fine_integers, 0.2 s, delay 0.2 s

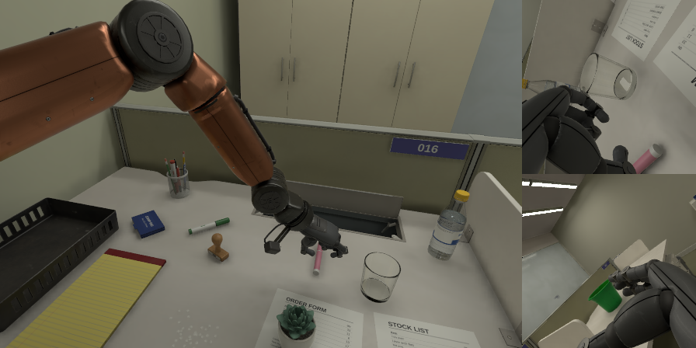R 504 -78 256, 34 93 14, 93 -36 11, 81, tips 13 -10 103, 18 89 104, 3 90 105, -11 90 102. L 507 486 71, 10 24 -97, -98 18 -6, 20, tips 13 -17 91, 14 -62 92, 5 -37 62, -8 -34 56. Camera 370 15 523, 0 88 -47, 100 0 1
50430,-7824,25627,-13080,-10231,-16222,8060,1253,-1033,10330,1775,8897,10428,330,8961,10529,-1055,8988,10218,50719,48602,7131,-18670,22195,1710,1975,1319,-1689,9091,1382,-6184,9164,540,-3664,6221,-834,-3399,5561

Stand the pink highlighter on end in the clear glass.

50424,-7833,25628,-13076,-10234,-16223,8060,1251,-1032,10330,1776,8896,10428,329,8961,10529,-1056,8987,10219,48465,50021,4799,-16648,22439,3506,1995,1321,-1668,9091,1379,-6190,9159,541,-3673,6221,-832,-3399,5572
